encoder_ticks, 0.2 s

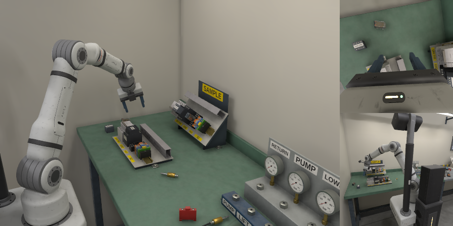R joints -41 27 91 1 39 -39, 545 432 1020, 29 28 -91, 95 -22 24, 73. Torso joints 452. Base. Camera 24 -1026 1595, 41 84 -37, 90 -44 -1
1577,2353,3081,2063,2487,1610,73,452,0,0,2048

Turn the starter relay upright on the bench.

1544,2428,2990,2119,2526,1654,73,452,0,0,2048
